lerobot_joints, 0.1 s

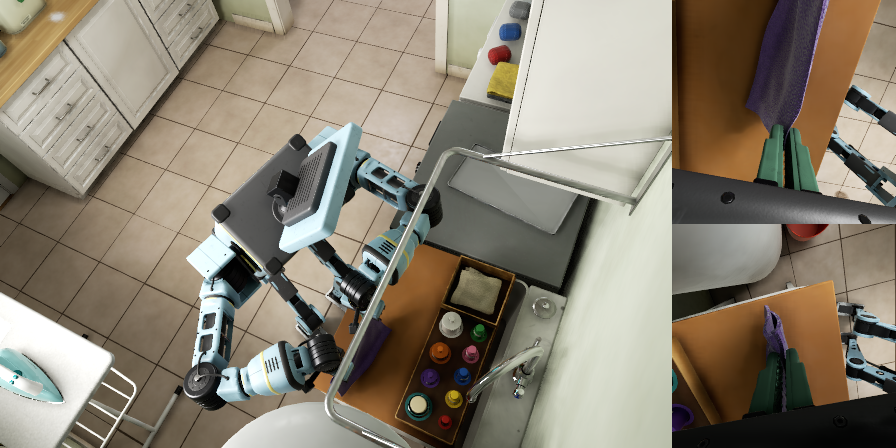R joints 136 48 -92 109 -77 96 -45, 480 -229 142, 0 0 -100, -96 -27 0, 6. L joints 132 5 -85 93 101 -96 15, 434 -54 143, 1 0 -100, -96 -28 -1, 4. Torso joints 363. Base. Camera 879 -318 1596, -43 25 -87, 72 68 -16
{"right_j1.pos": 136.2, "right_j2.pos": 48.4, "right_j3.pos": -91.8, "right_j4.pos": 108.7, "right_j5.pos": -76.7, "right_j6.pos": 96.1, "right_j7.pos": -44.9, "right_grip.pos": 5, "left_j1.pos": 131.9, "left_j2.pos": 4.9, "left_j3.pos": -84.6, "left_j4.pos": 93.0, "left_j5.pos": 101.5, "left_j6.pos": -95.6, "left_j7.pos": 15.3, "left_grip.pos": 4, "t1.pos": 363.1, "forward.pos": 0.0, "left.pos": 0.0, "turn_left.pos": 0.0}

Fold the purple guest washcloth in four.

{"right_j1.pos": 139.5, "right_j2.pos": 49.2, "right_j3.pos": -92.1, "right_j4.pos": 109.8, "right_j5.pos": -74.0, "right_j6.pos": 97.2, "right_j7.pos": -44.4, "right_grip.pos": 5, "left_j1.pos": 134.9, "left_j2.pos": 4.5, "left_j3.pos": -84.0, "left_j4.pos": 93.3, "left_j5.pos": 104.5, "left_j6.pos": -96.0, "left_j7.pos": 16.5, "left_grip.pos": 4, "t1.pos": 359.9, "forward.pos": 0.0, "left.pos": 0.1, "turn_left.pos": 0.0}
